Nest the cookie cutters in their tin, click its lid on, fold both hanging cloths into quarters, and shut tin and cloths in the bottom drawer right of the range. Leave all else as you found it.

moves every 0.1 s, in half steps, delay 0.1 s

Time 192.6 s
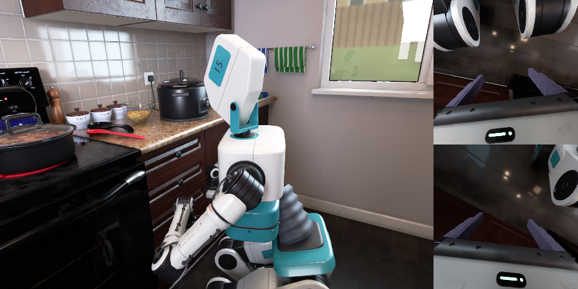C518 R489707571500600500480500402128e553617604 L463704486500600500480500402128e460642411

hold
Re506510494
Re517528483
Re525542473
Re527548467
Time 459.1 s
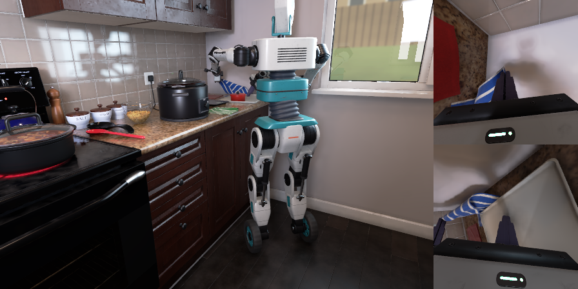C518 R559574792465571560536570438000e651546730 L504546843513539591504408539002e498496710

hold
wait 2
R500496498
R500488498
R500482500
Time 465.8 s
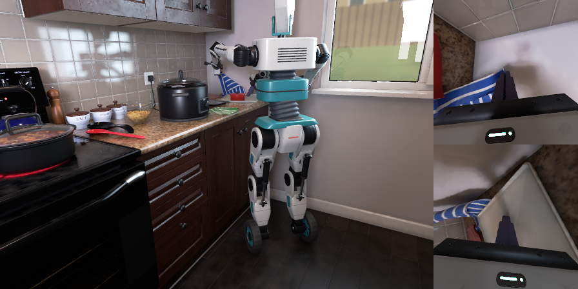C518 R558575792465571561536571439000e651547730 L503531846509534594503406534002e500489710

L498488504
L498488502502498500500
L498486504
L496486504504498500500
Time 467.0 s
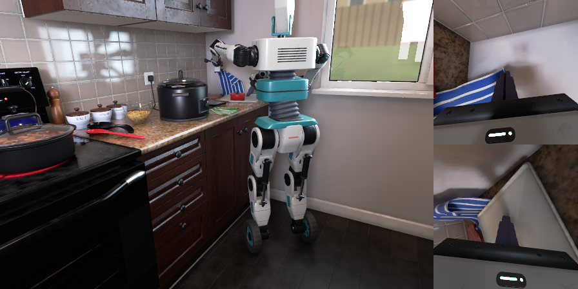C518 R558574792464571561535571439000e652547730 L503524846508532594503405532002e500485709

L492478506
L492478506504498500500
R504514498 L492478506
L490478506506496500500
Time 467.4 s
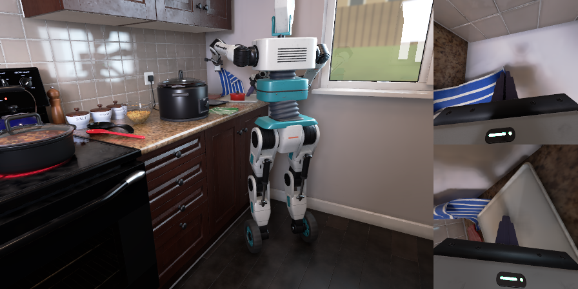C518 R558575792464570561535571439000e652547730 L503522847508531595502405531002e501484709

L492480504
L492478504
L492476506506496500500
L494480506
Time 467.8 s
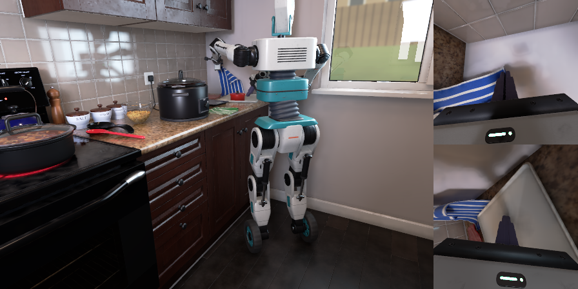C518 R558575792464570561535571439000e652547730 L503519847507530595502404529002e501483709

L492480504
L494478504
L492478504506496498500
L492478506
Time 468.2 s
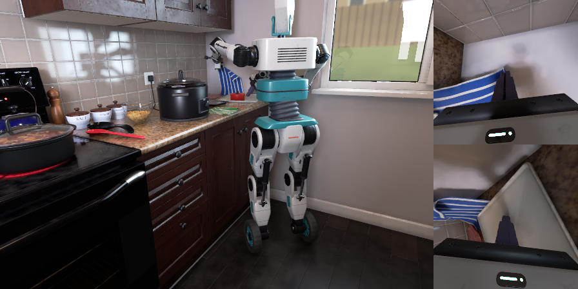C518 R558574792464570561535571439000e652547730 L503517847507529595502404529002e501482709

L492478506
L494478506504498500500
L492480504
L494486504504498500500
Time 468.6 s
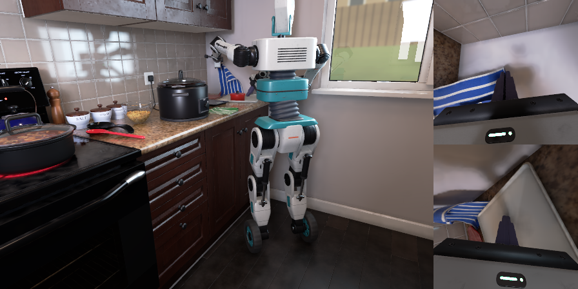C518 R558575792464570561535571439000e652547730 L503514847507527596502404527002e501481709

hold
L492490502
L492490502
hold
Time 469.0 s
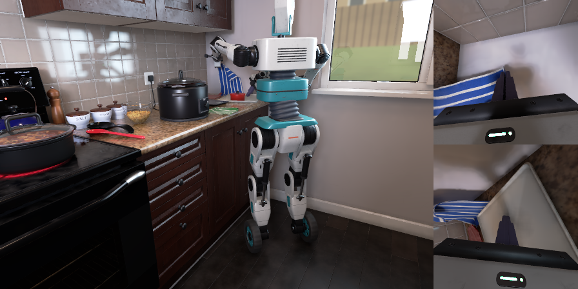C518 R558575792464570561535571439000e652547730 L503513847507527596502404527002e501481709

hold
hold
hold
hold
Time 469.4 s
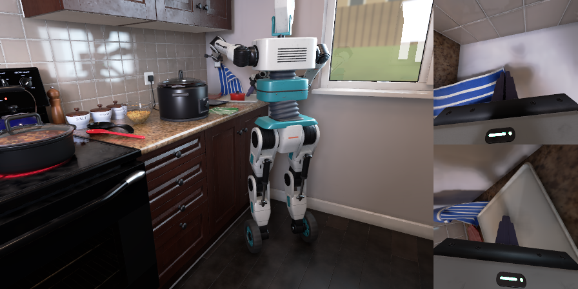C518 R558575792464570561535571439000e652547730 L503513847507527596502404527002e501481709

hold
hold
hold
hold
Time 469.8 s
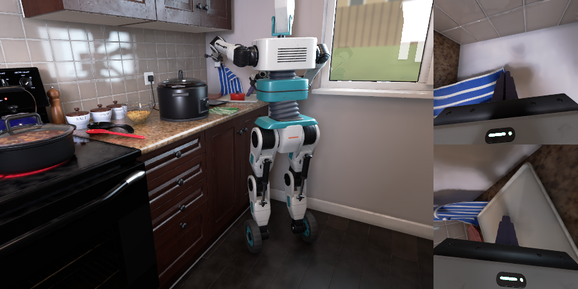C518 R558575792464570561535571439000e652547730 L503513847507527596502404527002e501481709

hold
hold
hold
hold
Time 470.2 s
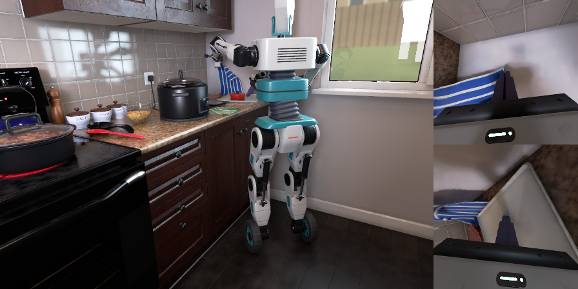C518 R558575792464570561535571439000e652547730 L503513847507527596502404527002e501481709

hold
hold
hold
hold
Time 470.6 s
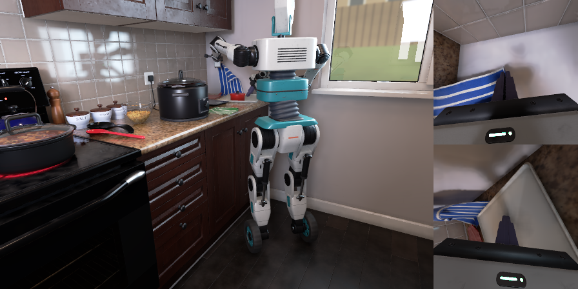C518 R558575792464570561535571439000e652547730 L503513847507527596502404527002e501481709

hold
hold
hold
hold
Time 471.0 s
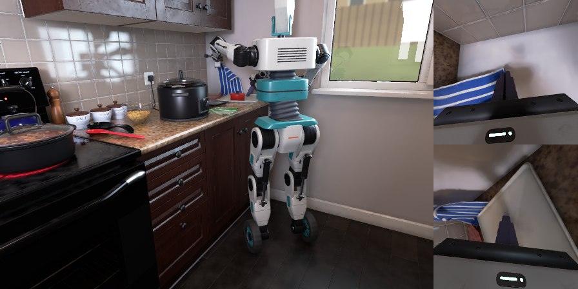C518 R558575792464570561535571439000e652547730 L503513847507527596502404527002e501481709

hold
hold
hold
L494488504
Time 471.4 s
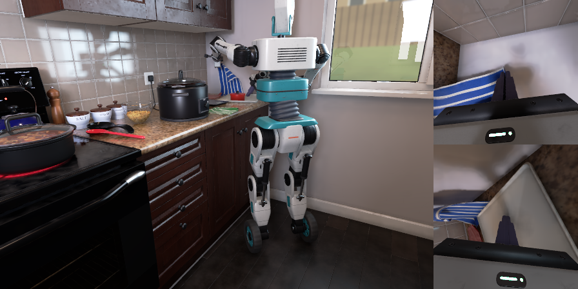C518 R558575792464570561535571439000e652547730 L503513847507527596502404527002e501481709

L494484504
L494482506506496500500
L492480506
L492478506
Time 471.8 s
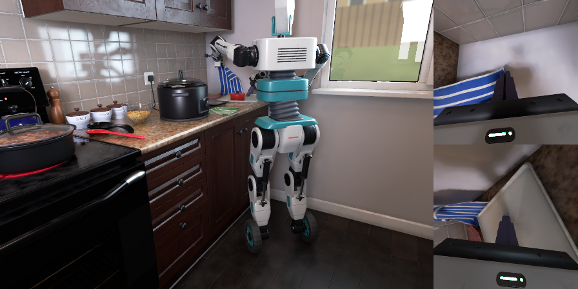C518 R558574792464570561535571439000e652547730 L503512848507526596502404526002e501481709

L494476506506498498500
L494478504
L492482504
L494478506506496500500
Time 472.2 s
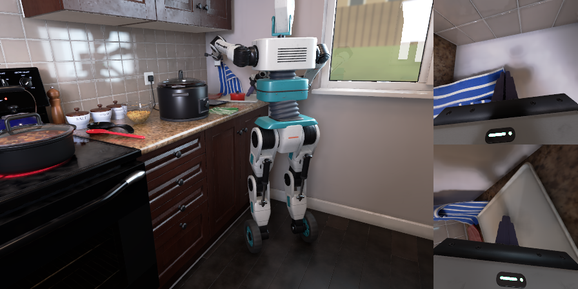C518 R558575792464570561535571439000e652547730 L503510848506525597501403525002e502480709

L494476506
L494476504
L494478504506498498500
L496480506
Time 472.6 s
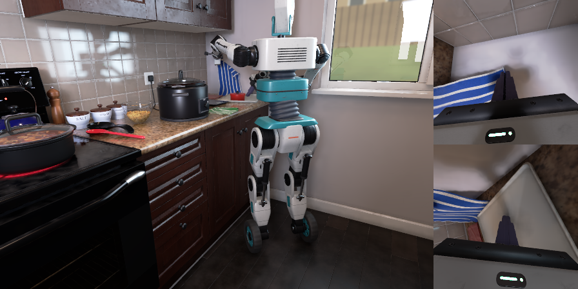C518 R558575792464570561535571439000e652547730 L502506849505523597501403523002e502479709

L498484506
L498484504504498500500
R504514498 L498482504
L498482504504498498500
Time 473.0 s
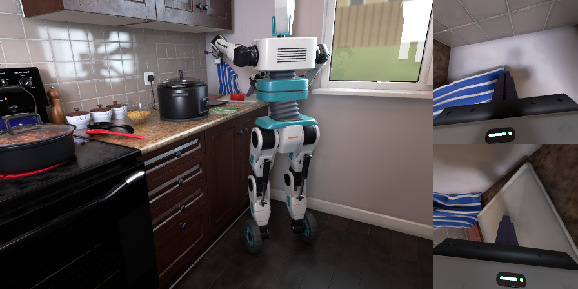C518 R558575792464571561535571439000e652547730 L502504849504521598501402521002e503479709

L500486504504500498500
L504496504502500500500
R502512500 L500494504502500500500
L502490504502500500500
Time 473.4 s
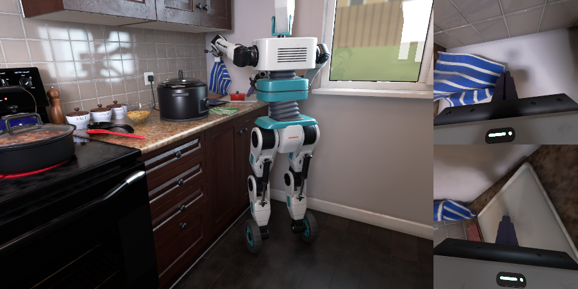C518 R558575792464571561535571439000e652547730 L502500850504519598500402519002e503479709

L500492504502500500500
L500490504502500500500
R502514500 L500490504502500500500
L500490504
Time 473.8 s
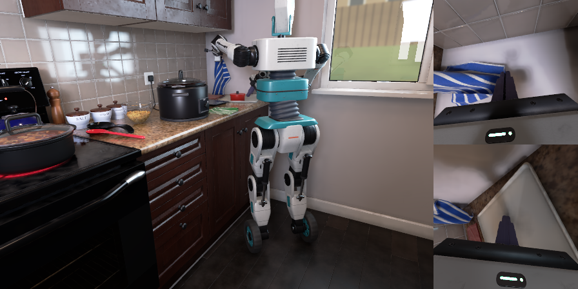C518 R558575792464571561535571439000e652547730 L502498850504517598501402517002e503479709

L500492502502498500500
L500494502
hold
hold
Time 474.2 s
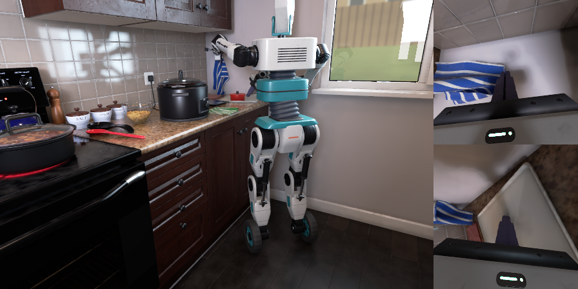C518 R558575792464571561535571439000e652547730 L502496850503516599501401516002e504478709

hold
hold
hold
L498502504
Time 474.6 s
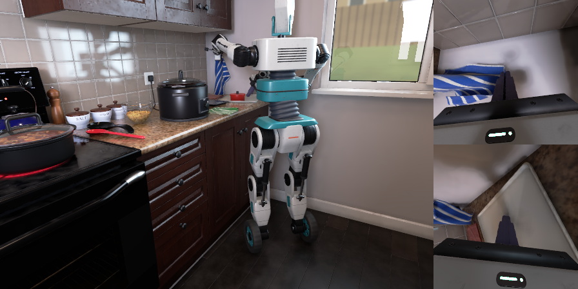C518 R558575792464571561535571439000e652547730 L502496850503516599501401516002e504478709

hold
hold
hold
hold
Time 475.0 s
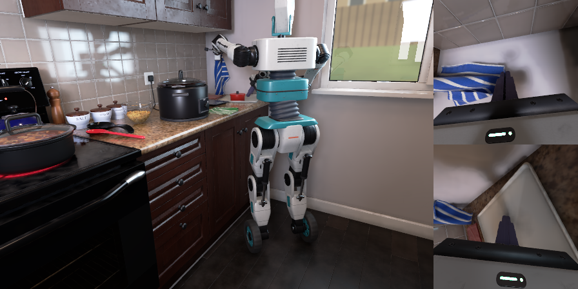C518 R558575792464571561535571439000e652547730 L502496851503516599501401516002e504479710

hold
hold
hold
hold
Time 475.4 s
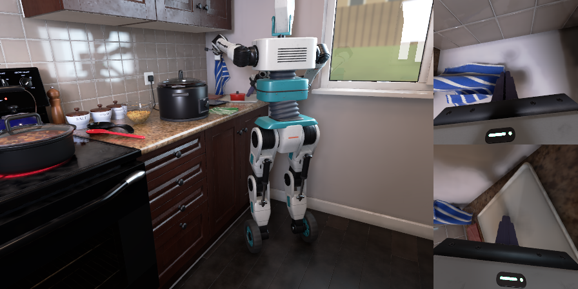C518 R558575792464571561535571439000e652547730 L502496851503516599501401516002e504479710

hold
hold
hold
hold
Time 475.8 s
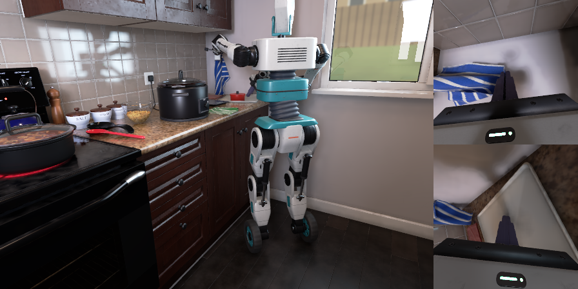C518 R558575792464571561535571439000e652547730 L502496851503516599501401516002e504479710

hold
hold
hold
hold
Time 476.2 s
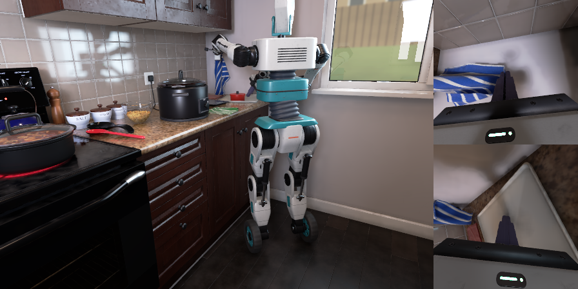C518 R558575792464571561535571439000e652547730 L502496851503516599501401516002e504479710

hold
hold
hold
hold
R504512500
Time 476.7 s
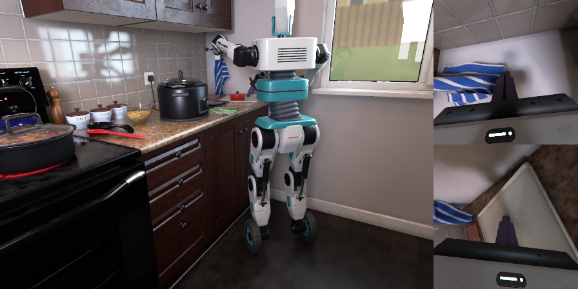C518 R558575792464571561535571439000e652547730 L502496851503516599501401516002e504479710

R506510500496502498500
R510510498494504498500 L500502502
R516510497494504496500
R520510495494504496500
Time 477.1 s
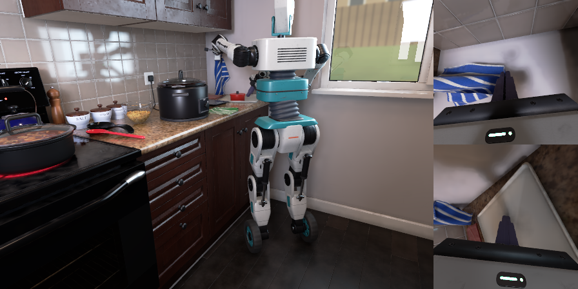C518 R559575792465572560535570437000e652547730 L501496851503516599500401516002e504479710

R522510495492506496500
R518510497492506496500
R518510497494506496500
R522510495494506496500
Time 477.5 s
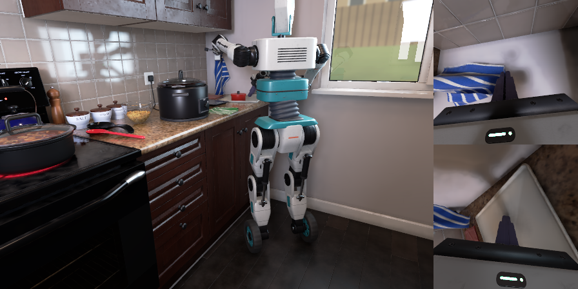C518 R562575791468574559534567434000e652546730 L502496851503516599500401516002e504479710

R526510495492506496500
R524510495492506496500
R518510495494506496500
R522510495494506496500
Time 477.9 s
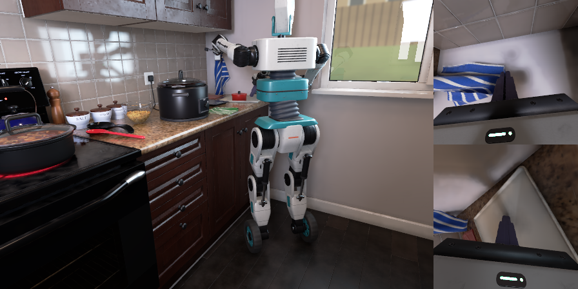C518 R566575790471577557533564431000e653546731 L502496851503516599500401516002e504479710

R524510495492506496500
R524510495492506494500
R516510497494504496500
R516510497
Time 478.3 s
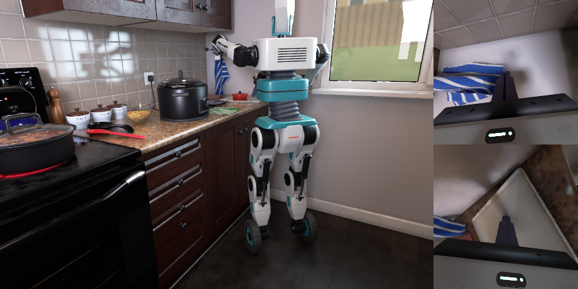C518 R569575789475579556532561428000e654546731 L502496851503516599501401516002e504479710

R516510497496504498500
R514510499
hold
hold
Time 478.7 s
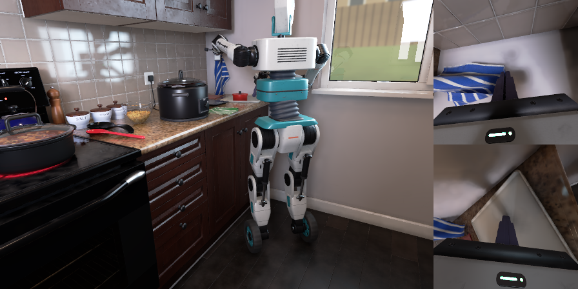C518 R570575789475580555531560426000e655546731 L501496851503516599500401516002e504479710

hold
hold
R506496498 L500492498504500500500
R504480498 L500482496508500498500
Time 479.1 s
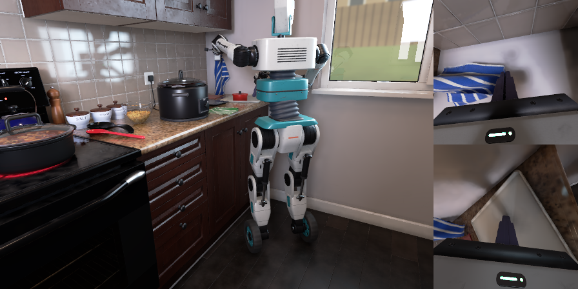C518 R570575789476580555531560426000e654546731 L502496851503516599501401516002e503479709

R494456498500502500500 L500470492510500498500
R490446496502502504500 L500462490512500500500
R490444494506504508500 L503458486514502501500
R492448492509504514540 L503458484516500499500
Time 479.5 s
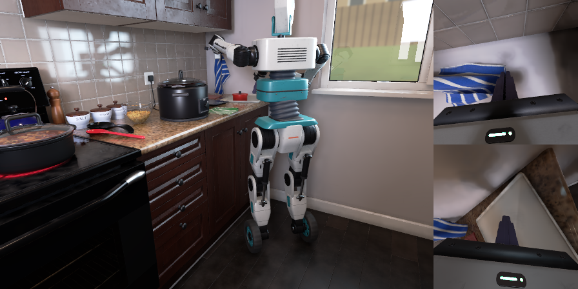C518 R570566788476579556529561426000e652543733 L502489849503508600500400508002e497479706

R490452490511504518500 L503458480516500499500
R492456490513506521500 L507460476514500501500
R492454488513506521500 L509466472512498500500
R492454488513506521500 L511472468510498500500
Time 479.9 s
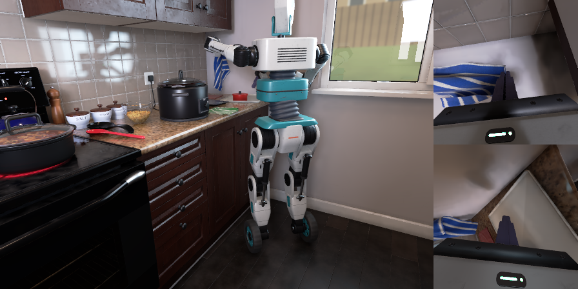C518 R568555786467570564516571431010e655545732 L503480844502497600500400497002e489481702

R492454490513506521500 L511476464508498500500
R492456490513506521500 L511476462508498498500
R494460490513506519500 L513478466508498498500
R494466490511506516500 L511484470506498500500
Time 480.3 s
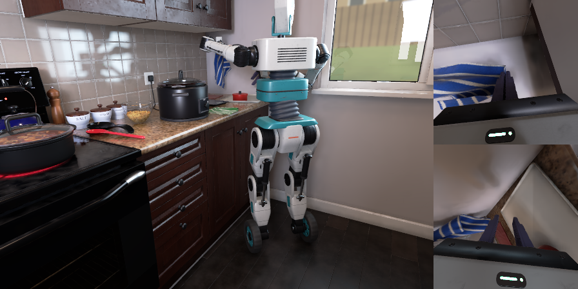C518 R566545783460557572501579439040e656547730 L505474836500491600499400491002e483480696

R496474492508504512500 L509488478504500500500
R496482496506502508500 L505492486504500500500
R498490500 L502496494
R500498500500500502500
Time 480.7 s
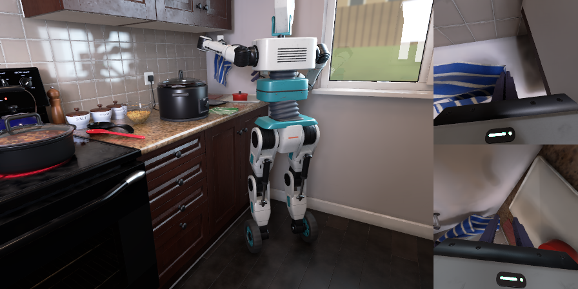C518 R565540782458549576493582443040e656548729 L507472832499488599500401488002e481479694

R500500500 L500500500
hold
hold
hold
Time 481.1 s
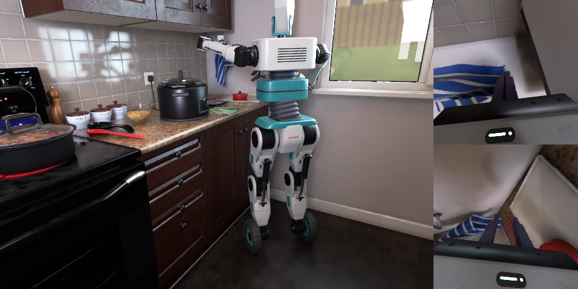C518 R565539782458549576492582443040e656548729 L507472831499488599500401488002e481479694

hold
L500498498
hold
hold
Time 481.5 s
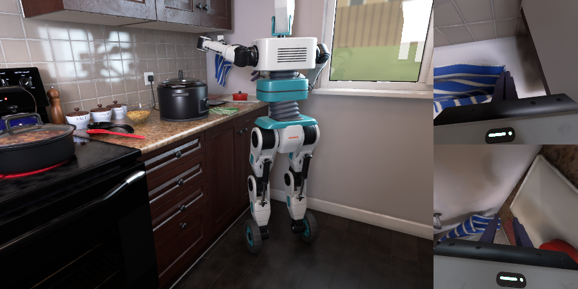C518 R565540782458549576493582443040e656548729 L507472831499488599500401488002e481479694

hold
hold
hold
hold
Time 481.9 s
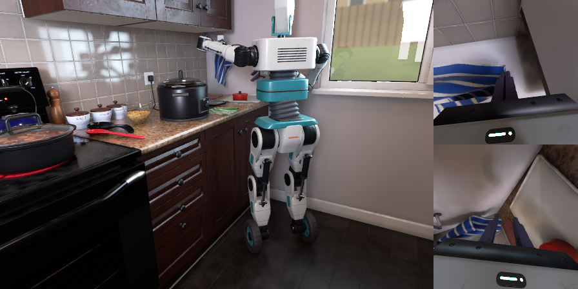C518 R565540782458549576493582443040e656548729 L507472831499488599500401488002e481479694

hold
hold
hold
hold
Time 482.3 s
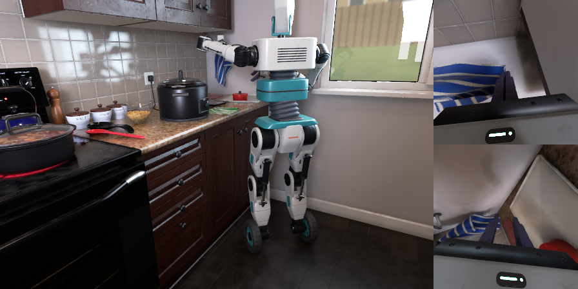C518 R565539782458549576493582443040e656548729 L507472831499488599500401488002e481479694

hold
hold
hold
hold
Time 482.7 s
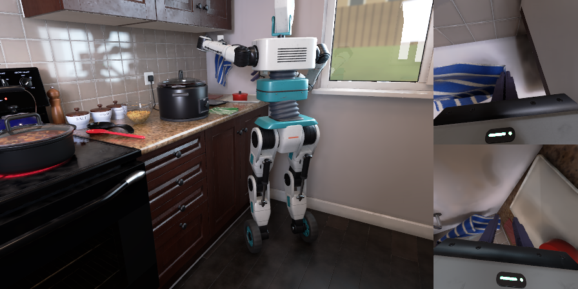C518 R565539782458549576493582443040e656548729 L507472831499488599500401488002e481479694

hold
hold
hold
hold
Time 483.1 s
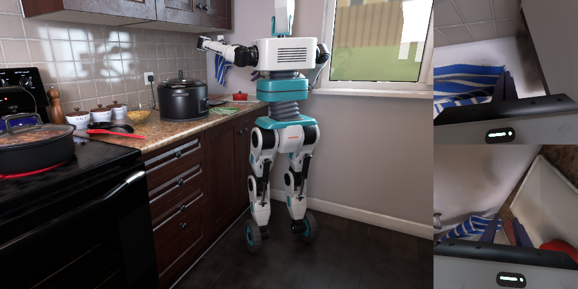C518 R565540782458549576493582443040e656548729 L507472831499488599500401488002e481479694

hold
hold
hold
hold
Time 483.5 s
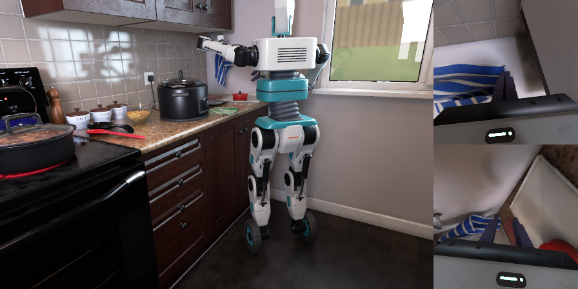C518 R565540782458549576493582443040e656548729 L507472831499488599500401488002e481479694

hold
hold
hold
hold
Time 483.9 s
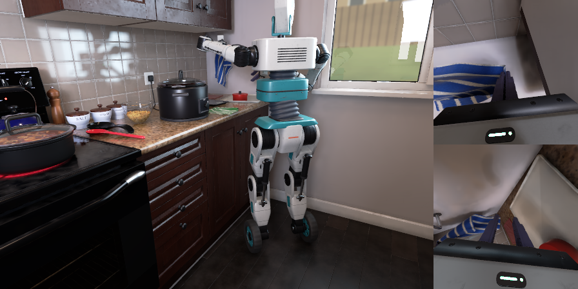C518 R565540782458549576493582443040e656548729 L507472831499488599500401488002e481479694

hold
hold
hold
hold
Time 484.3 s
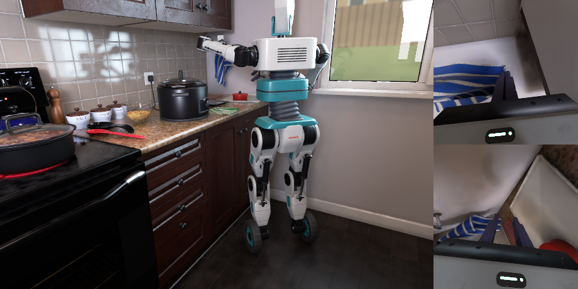C518 R565540782458549576493582443040e656548729 L507472831499488599500401488002e481479694

hold
hold
hold
hold
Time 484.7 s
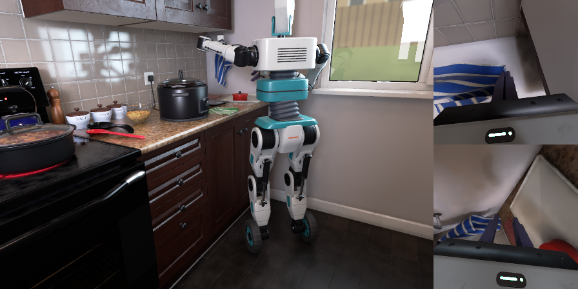C518 R565540782458549576493582443040e656548729 L507472831499488599500401488002e481479694

hold
hold
hold
hold
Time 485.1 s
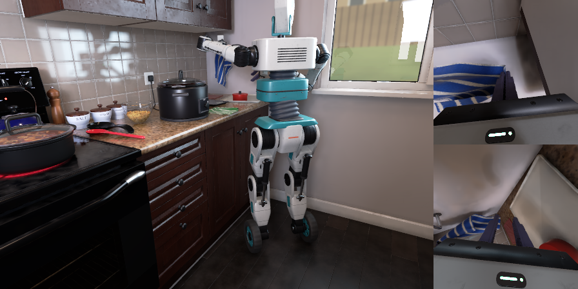C518 R565540782458549576493582443040e656548729 L507472831499488599500401488002e481479694

hold
hold
hold
hold
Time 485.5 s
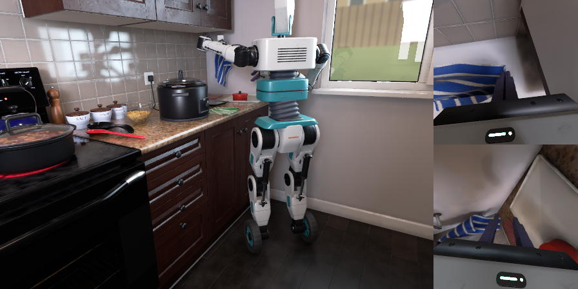C518 R565540782458549576493582443040e656548729 L507472831499488599500401488002e481479694

hold
hold
hold
hold
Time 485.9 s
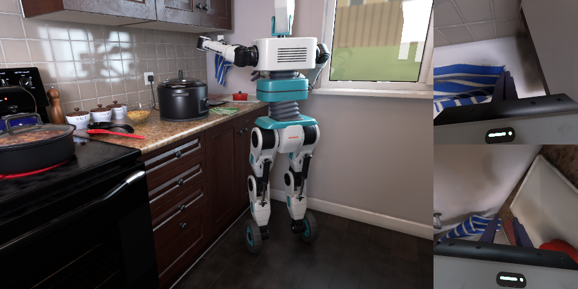C518 R565540782458549576493582443040e656548729 L507472831499488599500401488002e481479694

hold
hold
hold
L504500490
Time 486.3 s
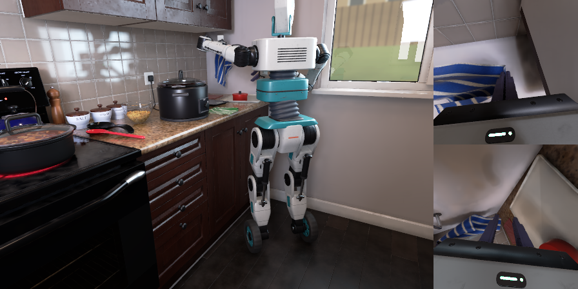C518 R565540782458549576493582443040e656548729 L507472831499488599500401488002e481479694

L509500476500498500500
L513500462
L518500455500498500500e483486475
L518502451500496500500e483482471
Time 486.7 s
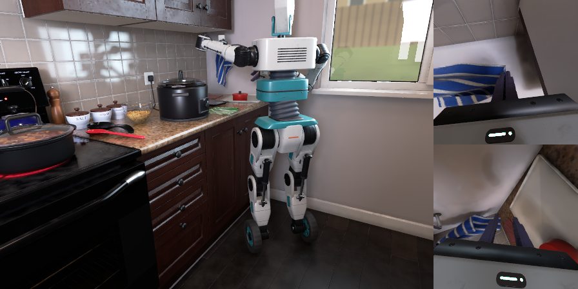C518 R565539782458549576493582443040e656548729 L509472825498488599500401488002e477477690

L520500447
L522500445500498500500
L520500447500496502500
L518498451500496504500
